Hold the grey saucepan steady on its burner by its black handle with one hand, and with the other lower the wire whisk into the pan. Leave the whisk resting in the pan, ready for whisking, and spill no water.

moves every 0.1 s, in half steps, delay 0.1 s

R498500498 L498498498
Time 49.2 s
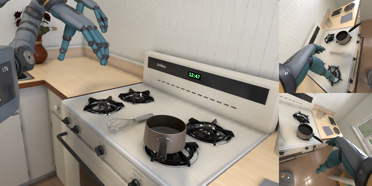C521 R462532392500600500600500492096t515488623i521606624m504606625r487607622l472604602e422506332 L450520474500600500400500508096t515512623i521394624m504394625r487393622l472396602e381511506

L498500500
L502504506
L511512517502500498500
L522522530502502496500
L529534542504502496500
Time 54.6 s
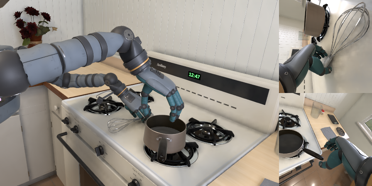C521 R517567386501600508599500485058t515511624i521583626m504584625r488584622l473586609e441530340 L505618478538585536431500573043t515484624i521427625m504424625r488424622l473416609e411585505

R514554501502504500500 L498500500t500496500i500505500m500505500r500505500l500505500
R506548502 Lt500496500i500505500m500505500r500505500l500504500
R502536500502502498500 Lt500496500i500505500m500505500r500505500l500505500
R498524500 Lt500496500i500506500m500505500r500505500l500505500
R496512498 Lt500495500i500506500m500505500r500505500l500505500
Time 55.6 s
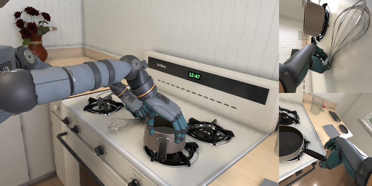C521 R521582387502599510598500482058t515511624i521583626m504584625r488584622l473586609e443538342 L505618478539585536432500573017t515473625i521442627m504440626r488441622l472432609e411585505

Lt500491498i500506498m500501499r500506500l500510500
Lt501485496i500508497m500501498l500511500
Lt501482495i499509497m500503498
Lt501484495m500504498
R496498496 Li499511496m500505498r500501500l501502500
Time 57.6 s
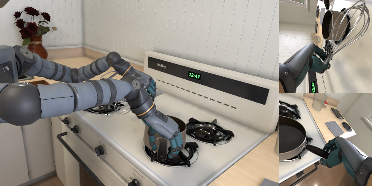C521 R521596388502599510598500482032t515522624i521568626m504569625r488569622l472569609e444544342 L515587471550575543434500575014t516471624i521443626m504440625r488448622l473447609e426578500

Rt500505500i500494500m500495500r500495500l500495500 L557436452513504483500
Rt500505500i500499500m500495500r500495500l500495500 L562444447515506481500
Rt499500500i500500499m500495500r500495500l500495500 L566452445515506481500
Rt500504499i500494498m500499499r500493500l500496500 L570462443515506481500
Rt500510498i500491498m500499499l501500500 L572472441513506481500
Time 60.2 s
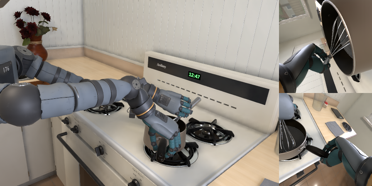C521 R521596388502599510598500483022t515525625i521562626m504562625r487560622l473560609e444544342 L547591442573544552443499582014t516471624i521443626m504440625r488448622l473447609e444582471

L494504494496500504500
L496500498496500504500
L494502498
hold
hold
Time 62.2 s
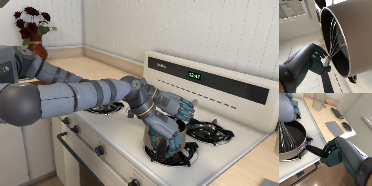C521 R521596388502599510598500483022t515525625i521562626m504562625r488560622l472560609e444544342 L546593441572548550443499582038t515480624i521427625m504427625r487426622l473425610e443582471

hold
Rt501508498i500495499m500499500r500498499 L494490496t500505500i500495500m500495500r500495500l500495500
Rt500499500i500499500m500499500r500499500l501500500 L488478495t500510500i500490500m500489500r500490500l500489500
Ri500501500m500501500r500501500l500501500 L481464493t500515500i500485500m500485500r500485500l500485499
Rt500499500i500502500m500502500r500502500l500502500 L473454492
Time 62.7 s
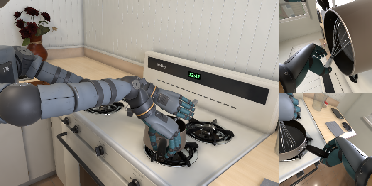C521 R521596388502599510598500483024t515524625i521563626m504562625r488560622l472560610e444544342 L545590441572548550443499582052t515486625i521419626m504419625r487419622l472416610e444582471

Rt500499500i500503500m500503500r500503500l499503500 L462446495
R496496498t500498500i500503500m500503500r500503500l500504500 L452442500
R494478496t500494500i500509500m500509500r500510500l500509500 L444442504
R489454493t500490499i500513499m500514500r500517499l500515500 L441448510
R473426486t500486499i500516499m500517500r500515500l498520500 L441456514
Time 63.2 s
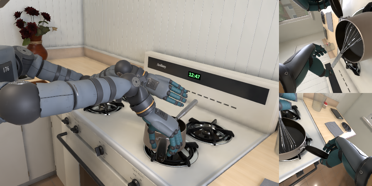C521 R521593388502599510598500482036t515519625i521570626m504569625r488568622l472568610e444543342 L533575441572548550443500582070t515496624i521411625m504411625r487410622l472408608e443579476

R456410477t500485500i500516500m500517500r500517500l500518500 L445466514
R441414466t500491500i500511500r500512500l502511499 L455476511
R433432463 L467486509
R439454468l501503499 L482492505
R452472475
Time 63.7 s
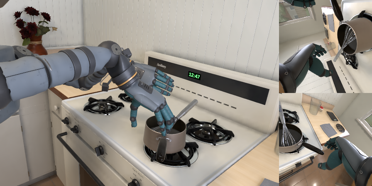C521 R508572380503599510598499482070t515504624i521589625m504589625r488589622l473590609e438532330 L522568444572548550443500582070t515496624i521411625m504411625r487410622l472408608e440578483

R473488486
hold
hold
hold
hold
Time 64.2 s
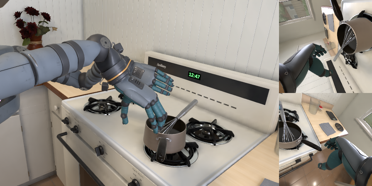C521 R503570378502599510598500482070t515504624i521589625m504589625r488590622l473592608e434531325 L522568444571548550443499582070t515496624i521411625m504411625r487410622l472408608e440578483

hold
R496500500
R498500502
hold
hold
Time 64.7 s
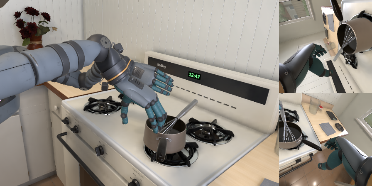C521 R503570378502599510598500482070t515504624i521589625m504589625r488590622l473592608e434531326 L522568444572548550443499582070t515496624i521411625m504411625r487410622l472408608e440578483

hold
hold
hold
hold
hold
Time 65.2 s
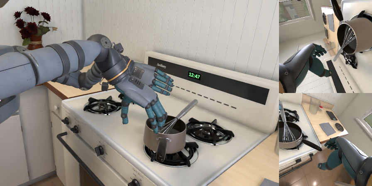C521 R503570378502599510598500482070t515504624i521589625m504589625r488590622l473592608e434531326 L522568444572548550443499582070t515496624i521411625m504411625r487410622l472408608e440578483

hold
hold
hold
hold
hold
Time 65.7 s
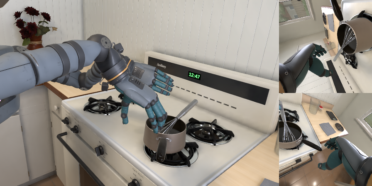C521 R503570378502599510598500482070t515504624i521589625m504589625r488590622l473592608e434531326 L522568444572548550443499582070t515496624i521411625m504411625r487410622l472408608e440578483

hold
hold
hold
hold
hold
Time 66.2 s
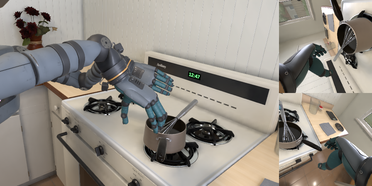C521 R503570378502599510598500482070t515504624i521589625m504589625r488590622l473592608e434531326 L522568444572548550443499582070t515496624i521411625m504411625r487410622l472408608e440578483

done
